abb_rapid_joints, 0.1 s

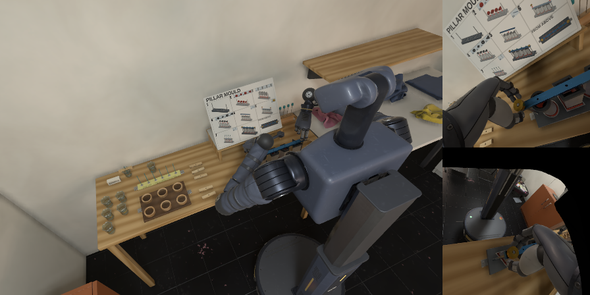R joints 47 40 -49 88 95 -105 -97, 451 -213 159, 1 0 -100, -75 67 -1, 29, tips 15 23 125, 24 67 125, 7 66 126, -10 43 56, -22 42 51. L joints 25 23 -48 125 4 -102 58, 448 90 160, 0 -1 -100, -99 -11 0, 26, tips 14 -26 124, 24 -67 125, 6 -68 125, -10 -43 56, -22 -42 51. Torso joints 792. Base. Camera -285 487 1097, 66 -20 -72, -37 -93 -8
T_ROB_R: MoveAbsJ [47.2,40.4,-48.9,87.8,94.9,-104.5,-97.4], vmax, fine, tool0;
T_ROB_R: g_MoveTo 28.9;
T_ROB_R: Set_thumb [15.2,22.8,124.7];
T_ROB_R: Set_index [24.2,66.9,124.8];
T_ROB_R: Set_middle [6.7,66.4,125.5];
T_ROB_R: Set_ring [-10.0,43.1,55.7];
T_ROB_R: Set_little [-22.0,41.9,51.0];
T_ROB_L: MoveAbsJ [24.6,23.2,-48.4,125.1,3.6,-102.1,58.4], vmax, fine, tool0;
T_ROB_L: g_MoveTo 26.1;
T_ROB_L: Set_thumb [13.9,-26.2,124.1];
T_ROB_L: Set_index [24.2,-67.1,125.2];
T_ROB_L: Set_middle [6.2,-67.5,125.0];
T_ROB_L: Set_ring [-10.0,-43.1,56.2];
T_ROB_L: Set_little [-21.9,-41.8,50.8];
Set_torso [792.4];
Set_base [0.0,0.0,0.0];

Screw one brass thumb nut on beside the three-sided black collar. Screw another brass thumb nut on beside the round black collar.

T_ROB_R: MoveAbsJ [49.0,40.3,-51.5,86.7,95.9,-105.6,-100.2], vmax, fine, tool0;
T_ROB_R: g_MoveTo 28.5;
T_ROB_R: Set_thumb [15.2,24.3,124.7];
T_ROB_R: Set_index [24.2,67.8,125.7];
T_ROB_R: Set_middle [6.7,68.5,125.5];
T_ROB_R: Set_ring [-10.0,41.2,59.7];
T_ROB_R: Set_little [-21.4,40.2,55.6];
T_ROB_L: MoveAbsJ [24.9,21.5,-49.0,124.4,1.0,-105.4,60.7], vmax, fine, tool0;
T_ROB_L: g_MoveTo 25.1;
T_ROB_L: Set_thumb [14.2,-27.3,123.7];
T_ROB_L: Set_index [23.9,-66.5,124.9];
T_ROB_L: Set_middle [6.2,-66.9,124.7];
T_ROB_L: Set_ring [-10.2,-42.5,55.8];
T_ROB_L: Set_little [-21.4,-41.6,51.1];
Set_torso [791.6];
